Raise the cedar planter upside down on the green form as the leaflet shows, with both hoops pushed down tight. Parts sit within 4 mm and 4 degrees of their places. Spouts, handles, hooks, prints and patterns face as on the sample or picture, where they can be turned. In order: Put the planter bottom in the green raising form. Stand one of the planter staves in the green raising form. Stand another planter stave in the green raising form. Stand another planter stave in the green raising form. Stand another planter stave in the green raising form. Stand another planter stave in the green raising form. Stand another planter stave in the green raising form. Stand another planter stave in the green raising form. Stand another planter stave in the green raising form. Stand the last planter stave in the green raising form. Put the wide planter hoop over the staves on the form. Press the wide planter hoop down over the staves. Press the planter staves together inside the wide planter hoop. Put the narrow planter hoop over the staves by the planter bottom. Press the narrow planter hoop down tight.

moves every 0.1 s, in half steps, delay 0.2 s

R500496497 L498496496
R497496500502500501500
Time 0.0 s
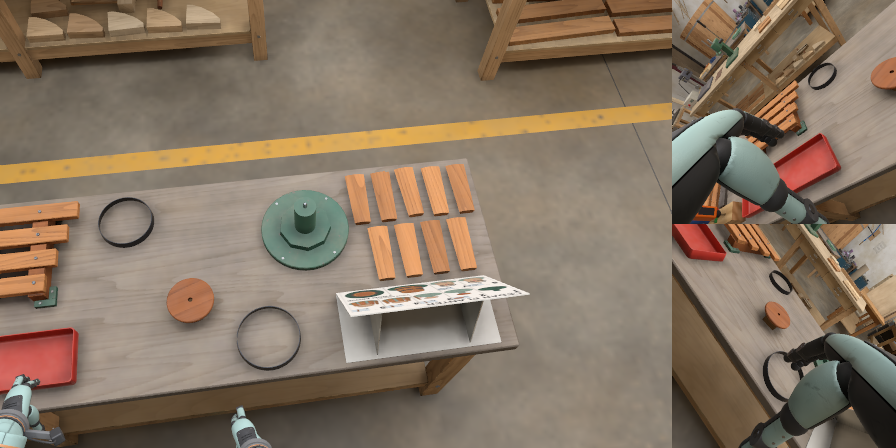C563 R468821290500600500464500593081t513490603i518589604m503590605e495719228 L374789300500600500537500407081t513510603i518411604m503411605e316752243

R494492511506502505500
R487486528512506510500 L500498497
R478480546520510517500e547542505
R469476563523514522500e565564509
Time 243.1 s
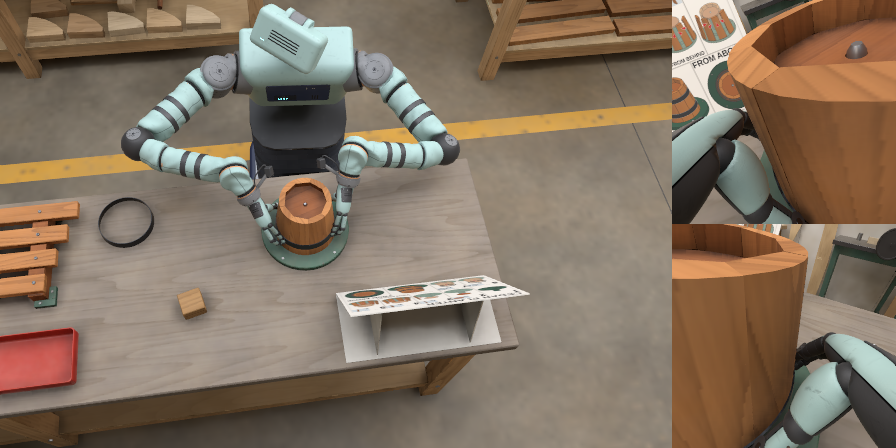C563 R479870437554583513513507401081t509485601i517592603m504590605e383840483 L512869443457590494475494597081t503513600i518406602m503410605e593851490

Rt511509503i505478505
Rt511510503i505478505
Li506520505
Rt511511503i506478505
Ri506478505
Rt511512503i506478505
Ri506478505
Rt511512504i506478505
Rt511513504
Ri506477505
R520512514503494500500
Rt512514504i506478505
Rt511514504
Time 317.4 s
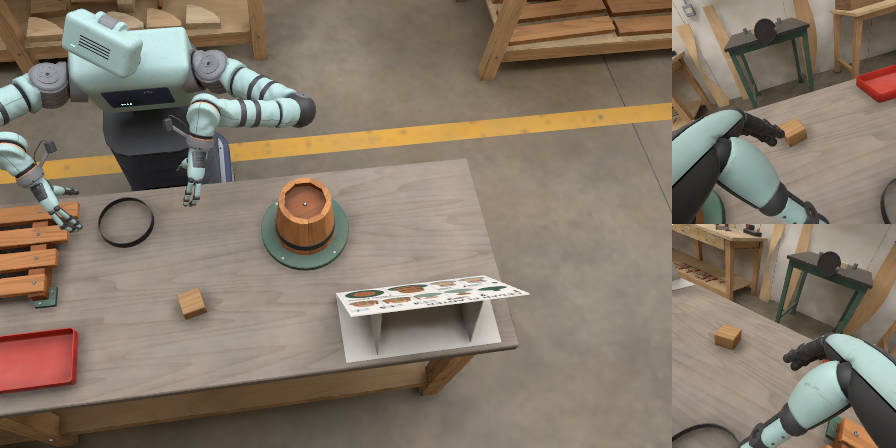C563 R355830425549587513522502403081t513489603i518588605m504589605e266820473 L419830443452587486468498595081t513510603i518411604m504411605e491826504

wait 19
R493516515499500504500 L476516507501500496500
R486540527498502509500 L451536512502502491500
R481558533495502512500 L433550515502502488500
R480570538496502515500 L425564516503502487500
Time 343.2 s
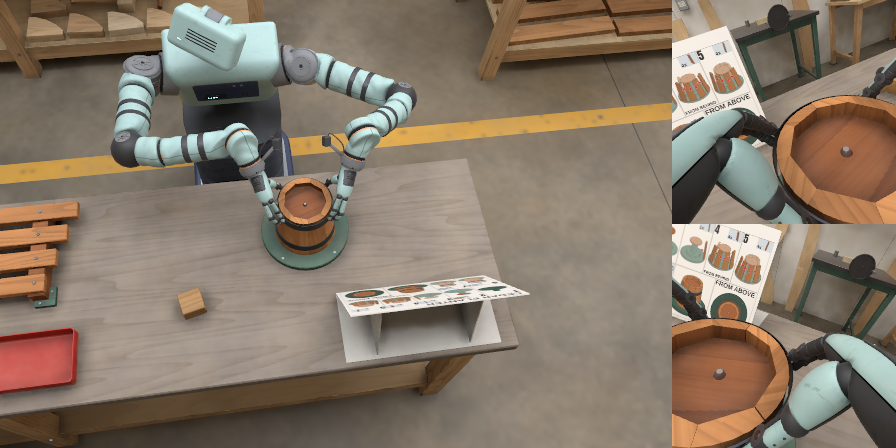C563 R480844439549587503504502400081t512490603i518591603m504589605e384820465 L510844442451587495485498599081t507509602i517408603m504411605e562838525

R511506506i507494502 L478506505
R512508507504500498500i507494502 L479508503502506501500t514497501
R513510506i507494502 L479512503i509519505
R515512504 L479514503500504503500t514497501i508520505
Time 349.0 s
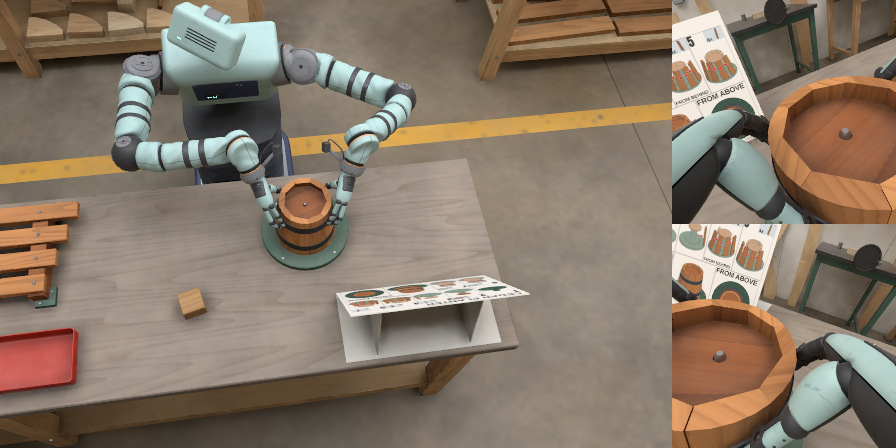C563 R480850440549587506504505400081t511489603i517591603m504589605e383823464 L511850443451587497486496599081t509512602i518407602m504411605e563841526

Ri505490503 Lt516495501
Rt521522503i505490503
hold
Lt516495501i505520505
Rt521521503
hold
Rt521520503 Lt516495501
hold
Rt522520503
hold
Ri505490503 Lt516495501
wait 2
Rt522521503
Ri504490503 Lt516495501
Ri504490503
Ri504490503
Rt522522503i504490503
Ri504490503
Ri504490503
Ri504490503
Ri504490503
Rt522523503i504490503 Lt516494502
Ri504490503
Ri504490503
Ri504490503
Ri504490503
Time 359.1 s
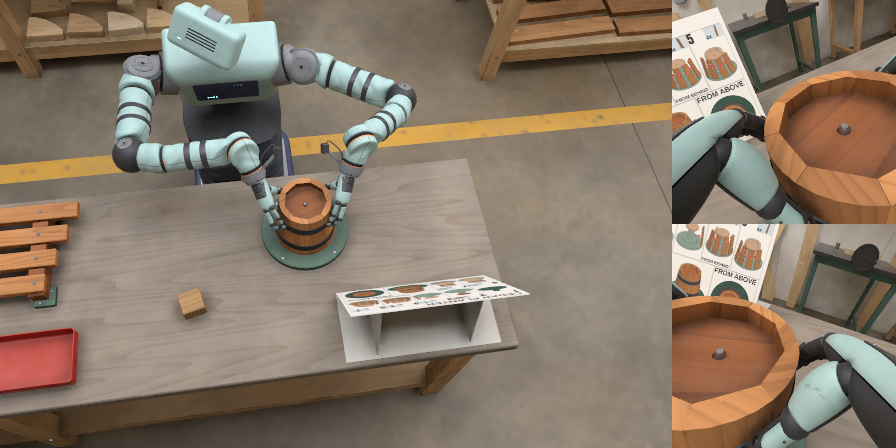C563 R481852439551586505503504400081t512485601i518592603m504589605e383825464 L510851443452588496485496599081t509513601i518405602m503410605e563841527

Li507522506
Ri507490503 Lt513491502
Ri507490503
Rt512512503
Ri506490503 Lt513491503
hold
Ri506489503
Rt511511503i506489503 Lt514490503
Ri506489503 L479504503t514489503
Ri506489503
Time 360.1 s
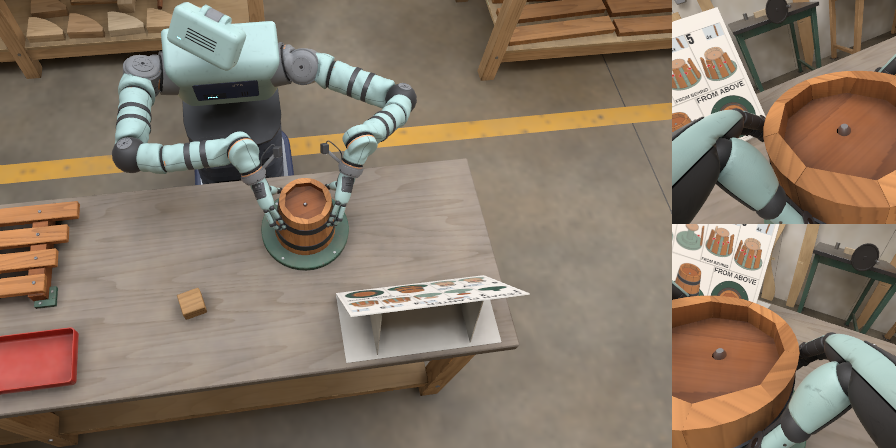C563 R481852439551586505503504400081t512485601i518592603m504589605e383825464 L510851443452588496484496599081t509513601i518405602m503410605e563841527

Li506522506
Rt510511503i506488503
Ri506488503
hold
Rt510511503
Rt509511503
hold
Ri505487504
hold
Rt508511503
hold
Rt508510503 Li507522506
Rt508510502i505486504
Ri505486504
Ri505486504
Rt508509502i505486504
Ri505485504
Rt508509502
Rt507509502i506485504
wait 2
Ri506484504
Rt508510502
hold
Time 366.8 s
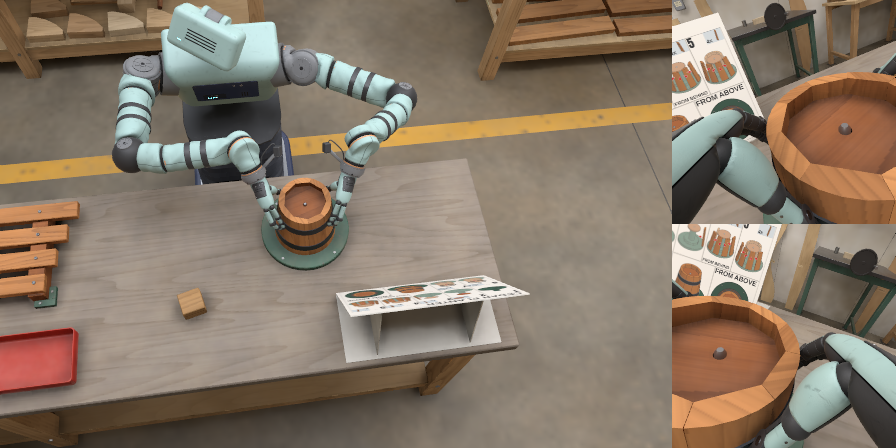C563 R481851440549587503503502400081t508487602i515592603m504589605e384824464 L510851443451587494486499599081t508513602i515407602m503410605e563842528

Rt508504502i504496502 Lt508496502i504507503
Rt509505502 Lt509495502i504508503
Rt509506503i505494503 Lt510494502i504509503
Rt510506503i504493503 Li505510503
R505496504t511507503i504492503 L490496502t510493503i505510503
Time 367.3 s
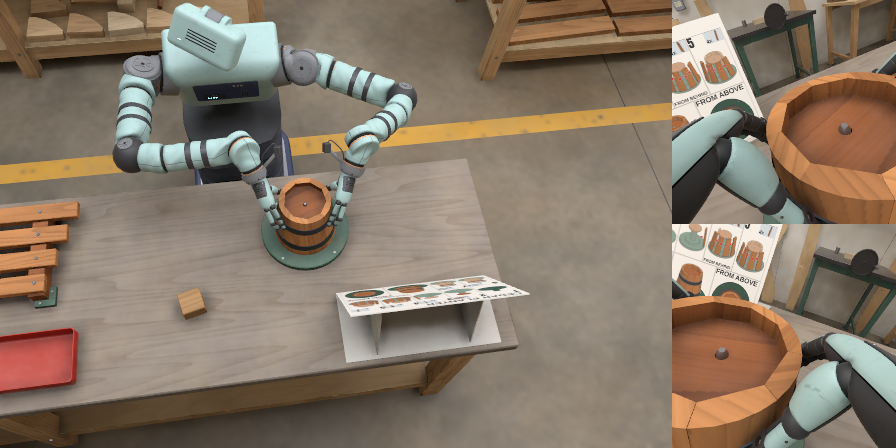C563 R481851440549587504504502400081t509486602i516593603m504589605e384824464 L510851442451587494486499599081t509513602i516407602m503410605e563842528

R506494505t511508503i504492503 L490494502t510492503i505511503
Rt512509504i504491504 L490494502t511491503i504513504
R505492507t513510504 L489492504t512490503i505515504
Rt514511504i504489504 Lt512489504i504517505
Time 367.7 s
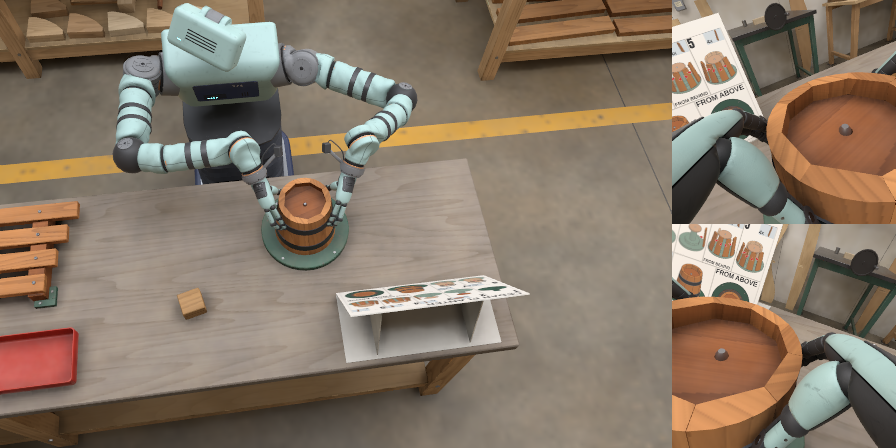C563 R481851439549587503504502400081t509486601i517593603m504589605e384824464 L510851442451587494486499599081t510514602i517408602m503410605e563842528

Rt515512504 Li505518505
Rt516512504i505489504 Lt513488504
R505496507t517513504i505488504 Lt513487504
Rt517514504 Lt514486504
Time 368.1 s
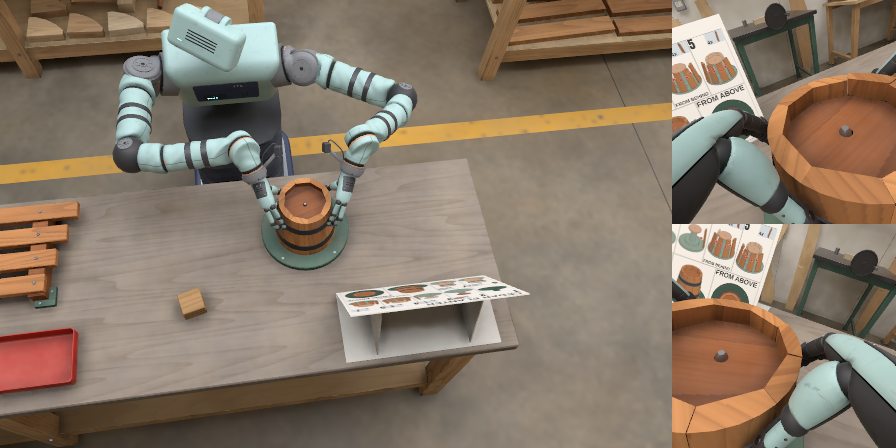C563 R481851439549587503504502400081t509485601i517592603m504589605e384824464 L510851442451587494486499599081t510514602i517409603m503410605e563841528

Rt518515504i504487504 Lt514485504
Rt518516504 Lt514485504i505518504
Rt519517505i504486505 L489498504t514484504
Ri504485505 L489500504t515484504i506518504
R508498506t519518504i504484505 L487500503t515483504
Rt520519505i504484505 L487500503t515482504
Rt520520505 Lt515481504
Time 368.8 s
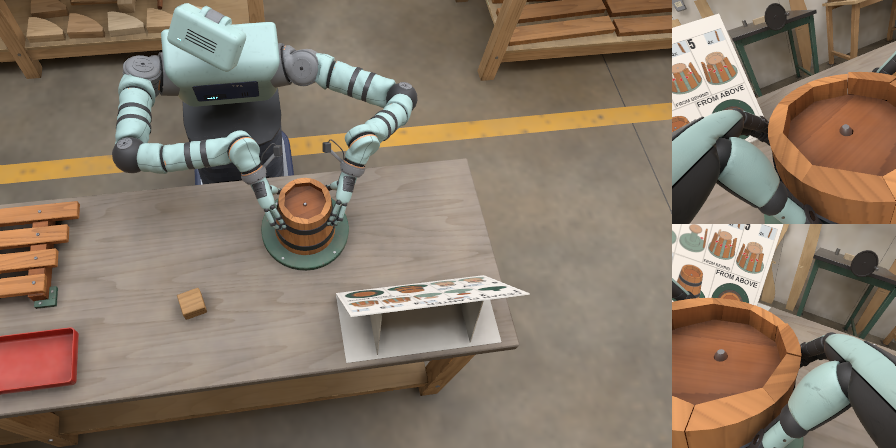C563 R481851439549587503504502400081t510486602i518592603m504589605e384824464 L511851442451587494486499599081t511514602i518408603m503410605e563841528

R508498506t520521504i503483505
Rt520522504i503482505 Lt516480505
Rt521522504 Lt516479505i505519505
R508498506t521523504i503481505 Lt516478505
Rt521524504
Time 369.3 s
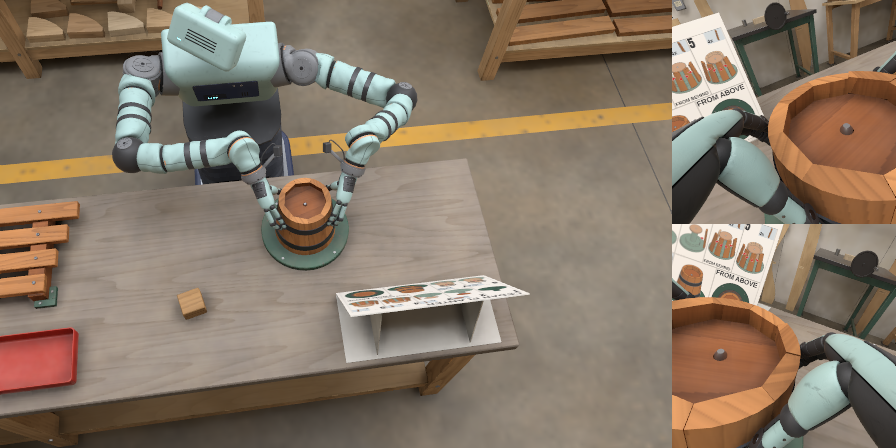C563 R481851439549587503504501400081t511486602i518592603m504589605e384824464 L511851442451587495486498599081t512513602i518408603m503410605e563841528

Rt521525504i503480505 Lt516478505
R508496506 L487496503500500500500t517477505
R505496507503500497500t521526504i503479505 L487494503
R505494507501500496500t522527504 L487492503500500497500t517477504
R505494507501502496500i502478506 L489490501
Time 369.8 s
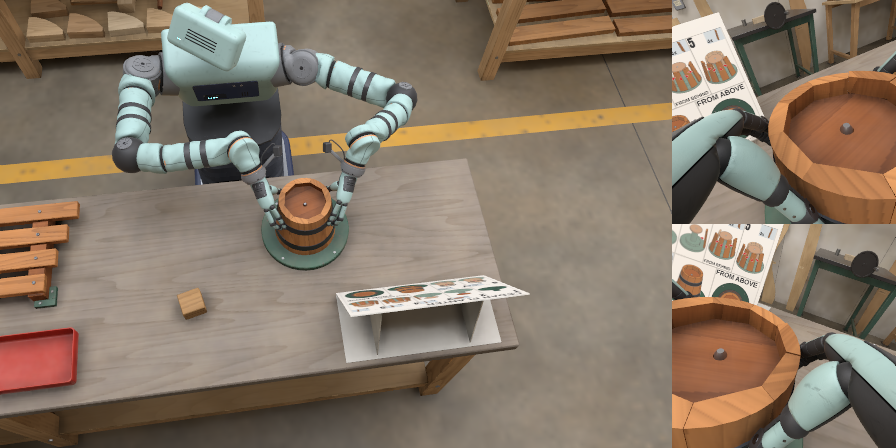C563 R480851439549587503504502400081t512486602i518592603m504589605e383824464 L511851443451587495486498599081t512512602i519407603m503410605e563841528

Rt521528504 Li503519505
Ri502477506 Lt516478503
Rt521528503i502477505 L487494503
Rt521529503i502476505
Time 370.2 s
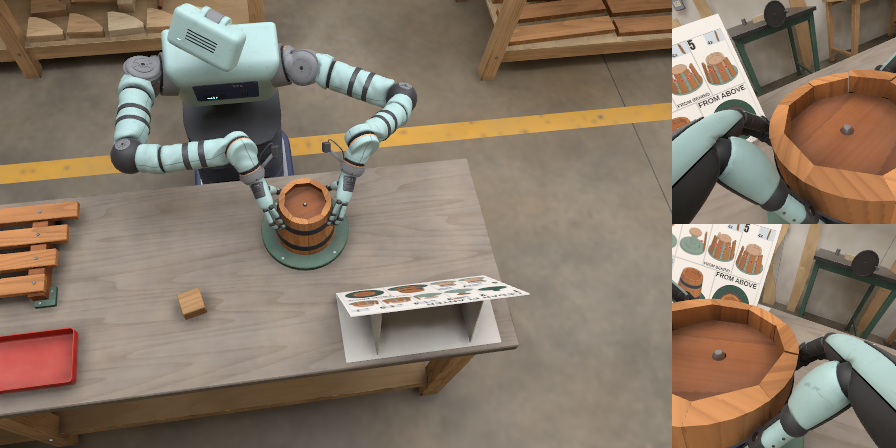C563 R480851439551586503504502400081t513487602i518591603m504589605e382825464 L511850442453588495486498599081t513512603i519407603m503410605e563841527

hold
Ri502475505
R508496506t520529503i502474505 Li503519505
hold
Ri502473506 Lt517478504i502519505
hold
Ri501472506 Lt517477504
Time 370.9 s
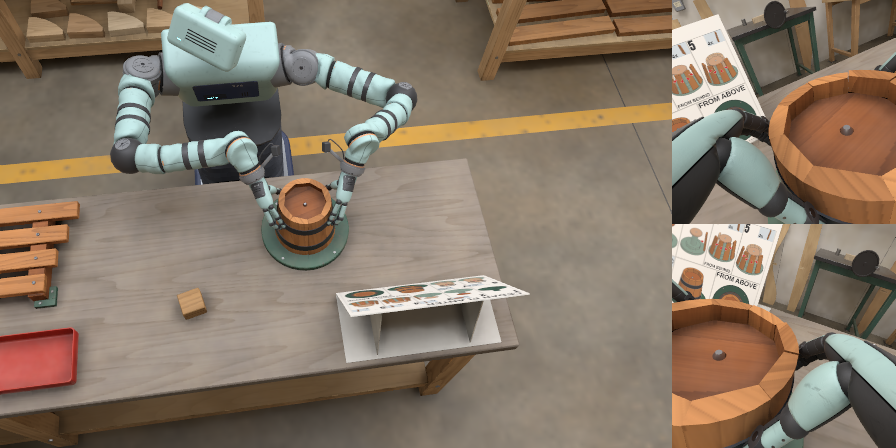C563 R480851439551586504504502400081t513487602i518592603m504589605e382824464 L511850442453588495486498599081t512512603i519407603m503410605e563840527

Rt520528504
R508498506i501472505 L489498504t518477504
R508500509
R508502509t519529504i502472505 L489498504
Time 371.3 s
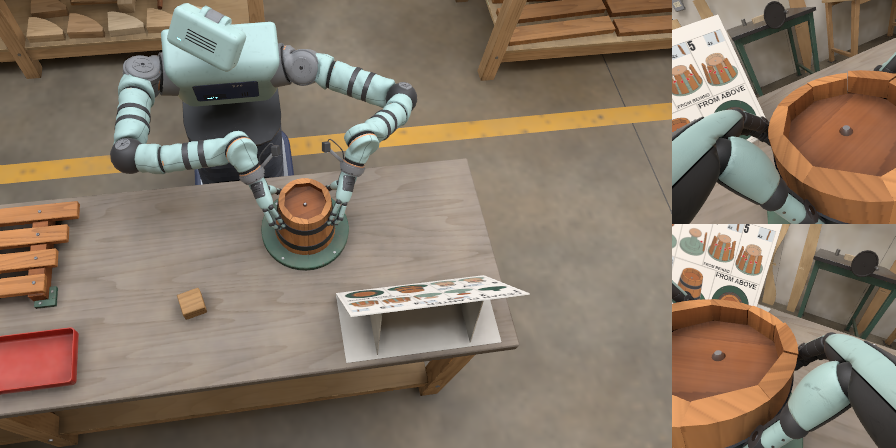C563 R480851439551586503504501400081t513486602i518590604m504589605e382824464 L511850442453588495486498599081t512512603i518407603m503410605e563841528

Rt518529504i503475504 L489498501
L489498501t518477503
Rt517530504i503476504
Lt518476503
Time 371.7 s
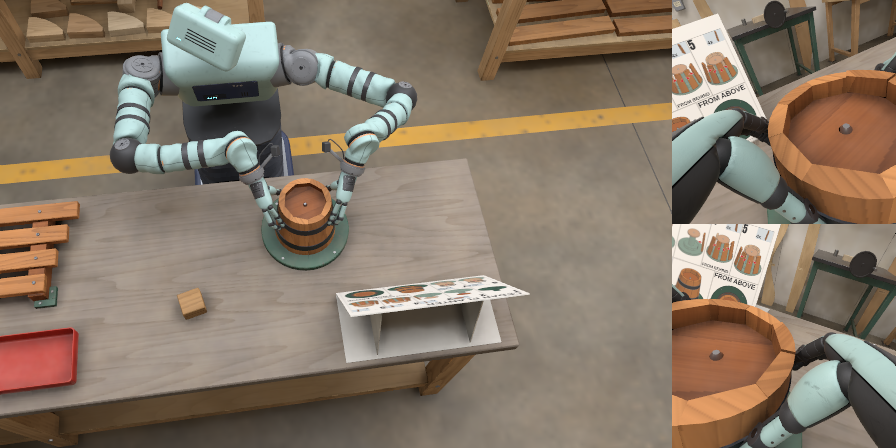C563 R480851439551586503504501400081t514487602i517587605m504589605e382825464 L511851443453588495486498599081t512511603i517407603m503410605e563841528

Ri504477504
hold
Rt516529504i504478503
R511502509i504479503
R507502511503498497500 L486498504500500500500i504519504
R507504511t516529504i505480503 L488498505t518475503
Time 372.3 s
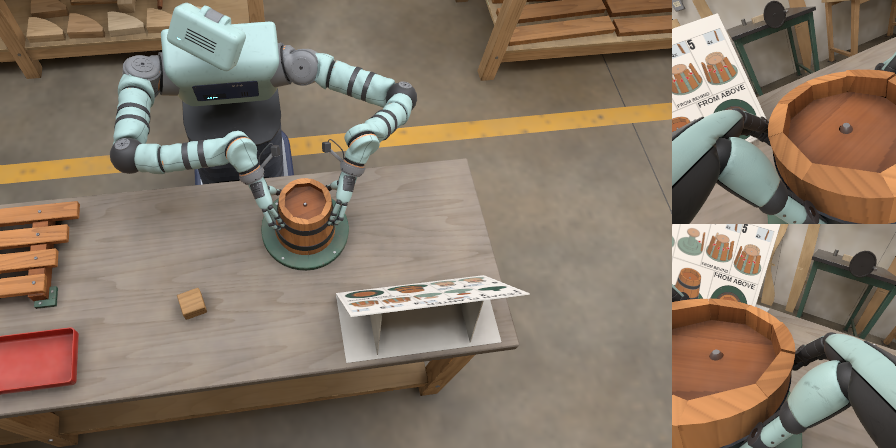C563 R480851439551586503503501400081t514487602i517587605m504589605e382825464 L511851443453588495487498599081t513511603i517407603m503410605e563841528

Rt515528504i505481503 Lt518476503i505519505
Ri505482503 Lt517477503
R510502510i504483503
Rt514528504i505484503 Lt517478503i504520505
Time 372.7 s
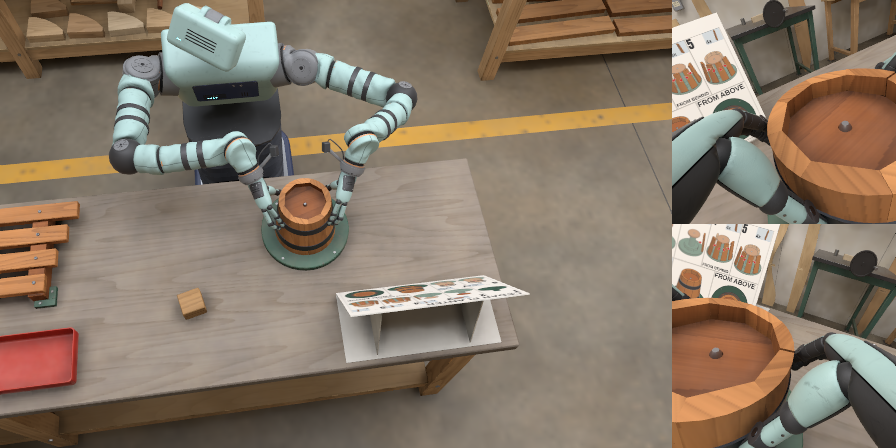C563 R479851439552585503504501400081t514488603i518588605m504589605e382825464 L511851443453588496487498599081t513511603i518406602m503410605e563841528

Ri505484503 L487496503t517479503
Rt513527504i505484503
Ri505485503 Lt517480503
Ri505485503
R509500508t512526504i505486503 Lt517480503
R508498506502500501500i505486503 L490496502500500503500t516481503
R505496507i505487503 L495496503499500504500
R499498507502498501500i505488503 L499496504
R491498505 L505496504t515482503
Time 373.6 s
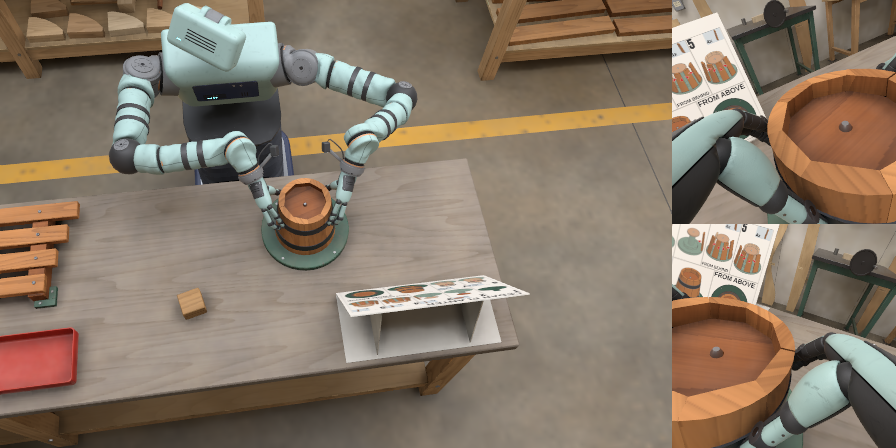C563 R479851439551586503503502400081t514489603i518589604m504589605e382825464 L511851443453588495486498599081t514511603i518407602m503410605e564841529

R483498504t510523503 L512494505t513483503
R476496501t508520502i502491502 L521494507t510484502
R466492498499500502500t506515501i501495501 L533492504t506488502i500513503e502508507
R451484493t503508500i501501499 L549486504500500503500t502493501
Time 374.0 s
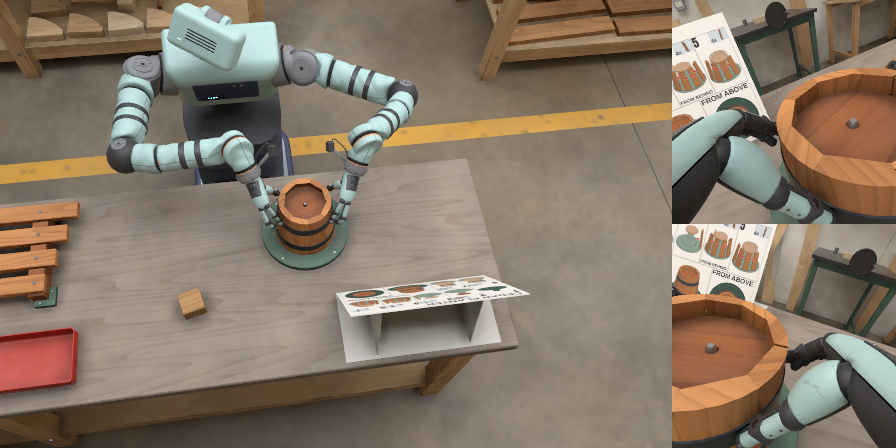C563 R476851440551586504504502400074t519499606i521583606m504589605e378825463 L514851443452587495487499599079t522505605i521415605m503410605e564840531

R434476492t496493500i498510498 L565478506t494504500i498493499
R430474494t491482498i497512497 L568476509t489512498i497487498
R443478497t491482497i496511497 L552478509t489513497i497488497
R463484498t494487497 L533484507t492510497i498493498
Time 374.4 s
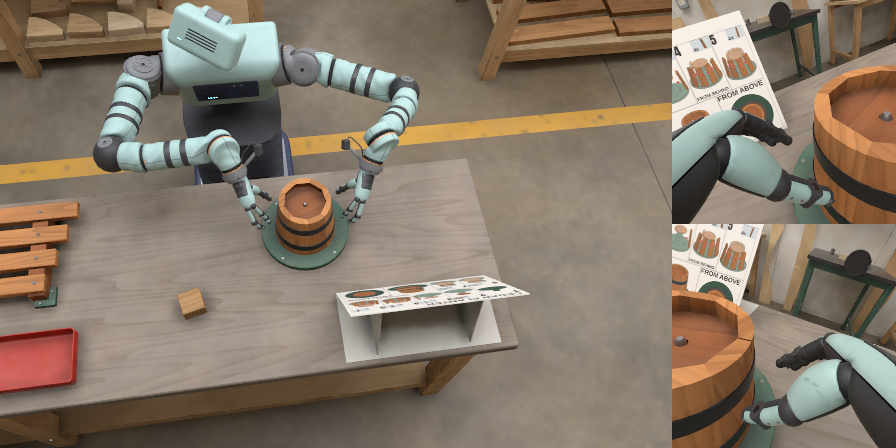C563 R465848438550586503504501400067t521506607i521581607m504589605e366823465 L526848444450587495487498599070t523499606i520421607m503410605e566839535

L515492504
hold
hold
hold
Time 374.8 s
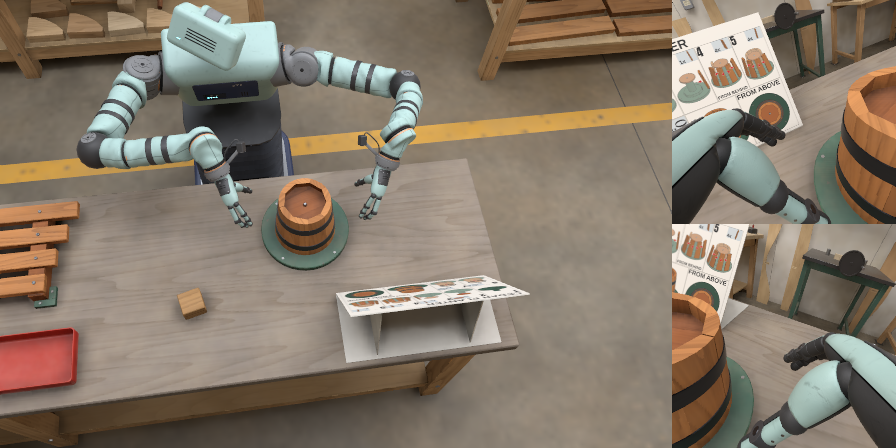C563 R459846438550586503504501400081t513490604i518589604m504589605e362822465 L533845445450587495487498599081t513510603i518412605m503410605e566838536

hold
R515504504 L479502501
R535512505 L458510497
R551516508502500501500 L444516493
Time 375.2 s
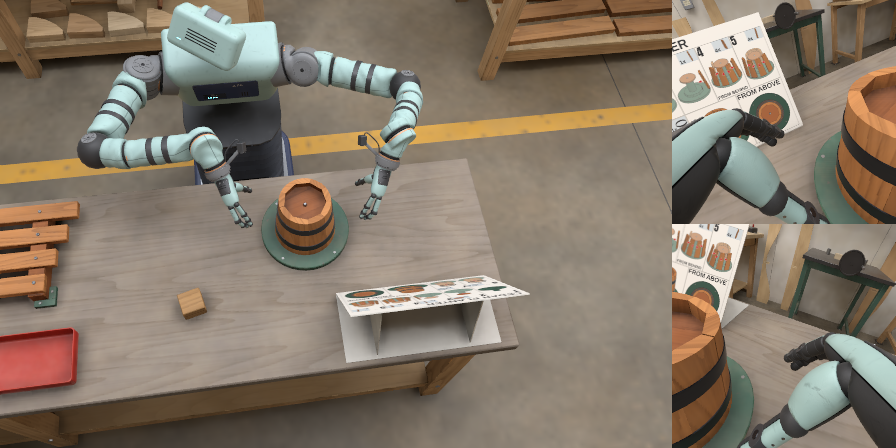C563 R460846438550586503504501400081t513490603i518589604m504589605e364823465 L531846445451587495487498599081t513511603i518411604m503410605e566838536

R558518509 L435518494
R551514508 L443514497497498500500
R538506508 L456506497
R531502507 L463500498500500500500
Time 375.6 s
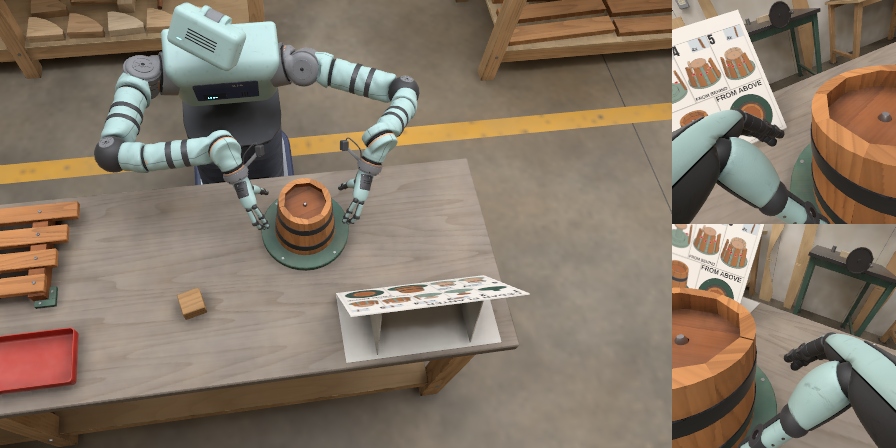C563 R472851439549587504504503400081t513490603i517589604m504589605e375824464 L519850443451587494486499599081t513511603i518411604m503410605e565841532

R526500506 L467500499
R522500505 L472498500
R517498504 L479498501
R513496503 L483496502
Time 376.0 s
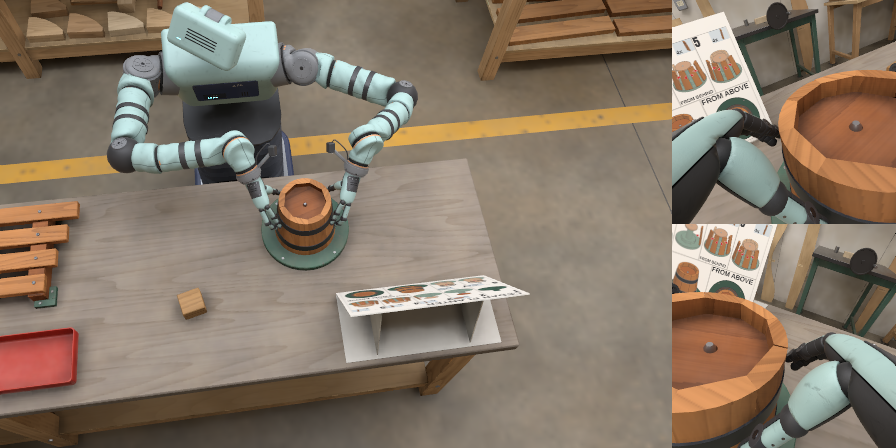C563 R479851440549587504504502400081t513490603i517589604m504589605e382824464 L512851442451587494486499599081t512511603i517411604m503410605e564841529

R509496505 L486496501
Ri503498501 L489498501t505498501
Rt505502502 Lt507497502i503504502
Rt506503502i504496502 Lt508496502
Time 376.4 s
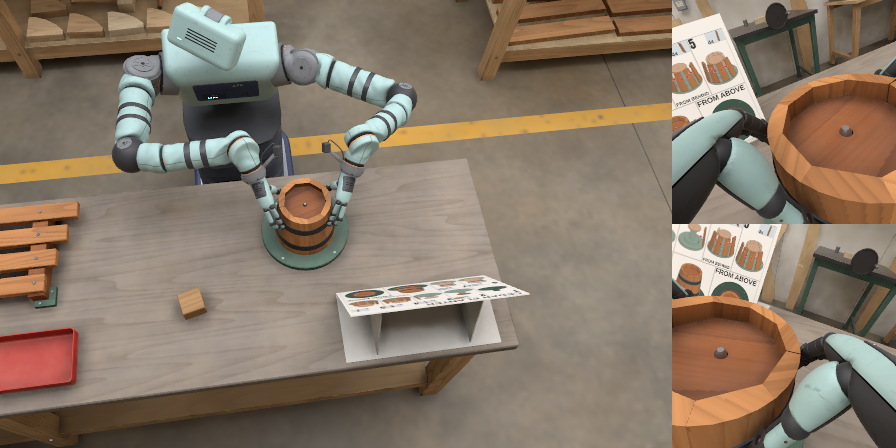C563 R480851440549587504503502400081t509487602i515592603m504589605e384824464 L510851442451587494486499599081t508513602i515408603m503410605e563841528

Rt506504502 Lt509495502i504505502
Rt507505502i504495502 Lt510495502
Ri505494502 Lt511494502i504506502
Rt508505503 Li505507503
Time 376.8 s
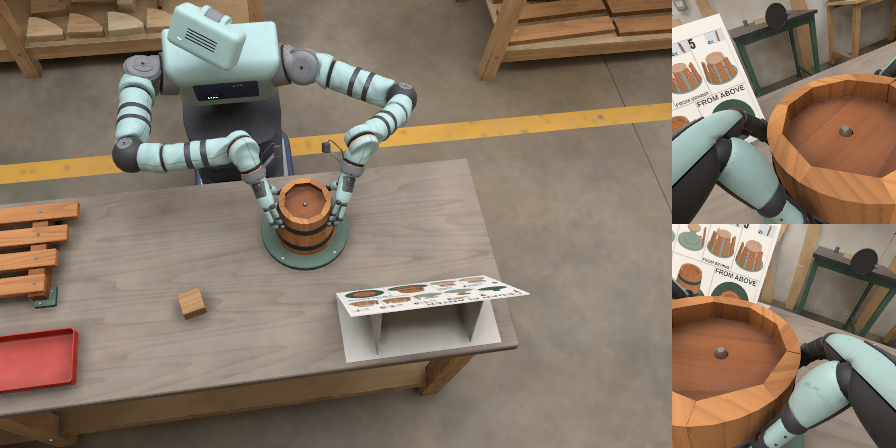C563 R480851440549587504503502400081t510487602i515592603m504589605e384824464 L510851442451587494486499599081t508513602i516408603m503410605e563841528

R503494503t508506503i505493503 L493496502t512493503
Rt508507503i506493503 L493494502i505508503
R503492505t509508503i506492503 L490492502t512492502i504509503
R503490505t510508503 L490490502t512491502
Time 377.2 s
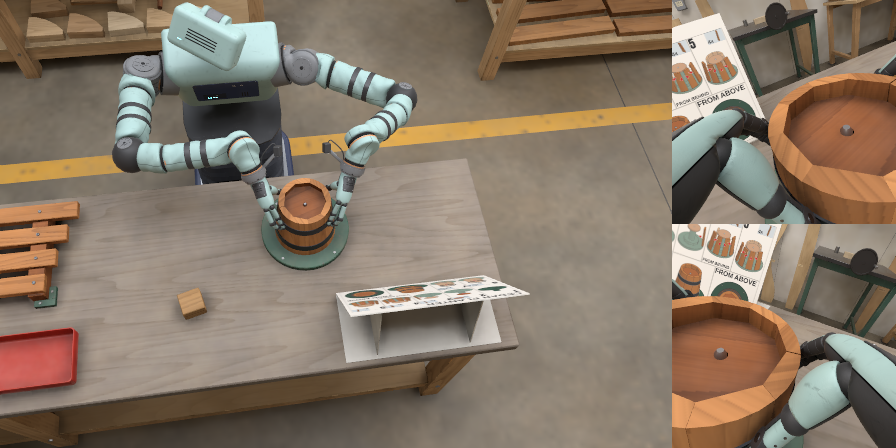C563 R480851439549587504503502400081t510487602i516592603m504589605e384824464 L511851442451587494486499599081t510513602i517408603m503410605e563841528

R503490505t510509503i506491503 L490490502t513491502i504509503
R503490505t511509503 L490490502t513490503
Rt511510503i506490503 Lt514490503i504510504
Lt514489503
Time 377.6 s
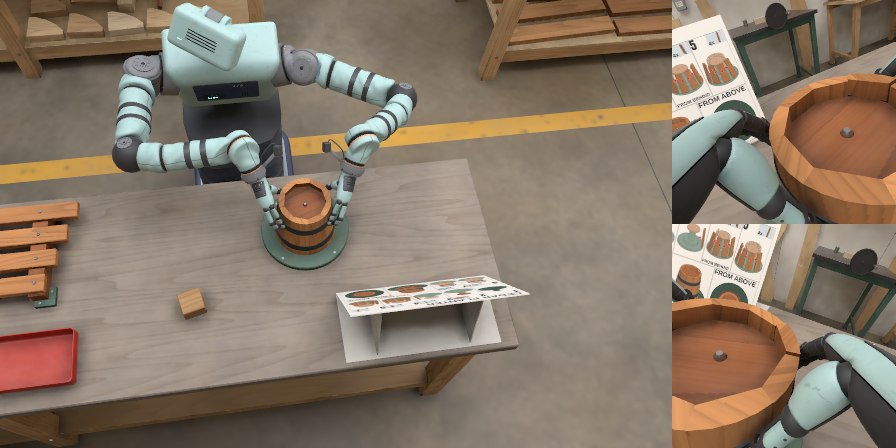C563 R480850439549587504503502400081t510487602i517592603m504589605e384823464 L511850442451587494486499599081t510512602i517408603m503410605e563841527

Rt512511504i506489504 Lt514489503i505511504
R505494507498498499500 Lt515489503i505511504
Rt512512504i506488504 Lt515490502
Rt513512504
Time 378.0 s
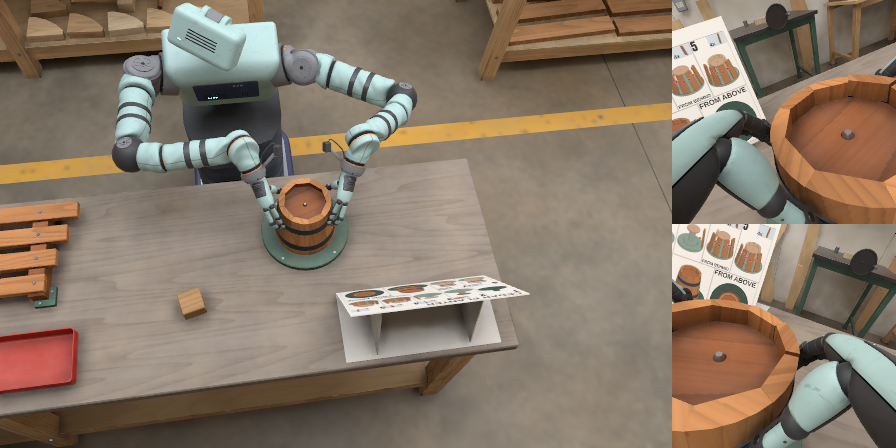C563 R480850439549587503503502400081t511487602i517591603m504589605e383823464 L511850442451587494486499599081t511513602i517409604m503410605e563841527

R504496508t513513504i506488504 Lt515490502i504512503
R501496508i506488504 L491498505
R498498509500498497500t513514504i506487504 L492498506t515491502
R499496507 L493496505500500500500t514492501
